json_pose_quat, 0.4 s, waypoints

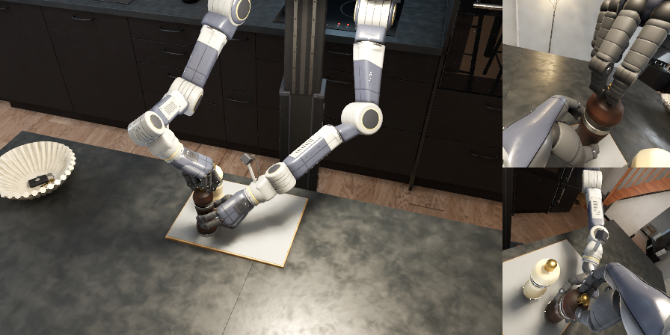R 526 -212 1097, 0 -1 -100, -17 99 -1, 25, tips 15 27 124, 24 67 125, 6 67 125, -10 40 66, -21 39 59. L 526 -206 993, -21 -80 -56, -97 25 0, 40, tips 16 -20 124, 24 -75 125, 7 -76 125, -10 -43 56, -22 -42 51. Base. Camera 1462 131 2014, -74 -16 -66, -18 98 -3
{"right": {"position": [0.526, -0.212, 1.097], "rotation": [0.001, 0.084, -0.996, 0.004], "gripper": 0.025, "thumb": [0.015, 0.027, 0.124], "index": [0.024, 0.067, 0.125], "middle": [0.006, 0.067, 0.125], "ring": [-0.010, 0.040, 0.066], "little": [-0.021, 0.039, 0.059]}, "left": {"position": [0.526, -0.206, 0.993], "rotation": [0.371, 0.540, -0.699, 0.287], "gripper": 0.040, "thumb": [0.016, -0.020, 0.124], "index": [0.024, -0.075, 0.125], "middle": [0.007, -0.076, 0.125], "ring": [-0.010, -0.043, 0.056], "little": [-0.022, -0.042, 0.051]}, "base": [0.000, 0.000, 0.000]}

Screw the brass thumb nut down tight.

{"right": {"position": [0.526, -0.212, 1.099], "rotation": [0.003, 0.316, -0.949, -0.001], "gripper": 0.014, "thumb": [0.015, 0.033, 0.124], "index": [0.024, 0.061, 0.125], "middle": [0.006, 0.061, 0.125], "little": [-0.021, 0.039, 0.058]}, "left": {"position": [0.526, -0.206, 0.992], "rotation": [0.372, 0.539, -0.699, 0.286], "gripper": 0.025, "thumb": [0.018, -0.053, 0.113], "index": [0.022, -0.059, 0.122], "middle": [0.006, -0.059, 0.120], "ring": [-0.010, -0.042, 0.056], "little": [-0.021, -0.041, 0.051]}, "base": [0.000, 0.000, 0.001]}
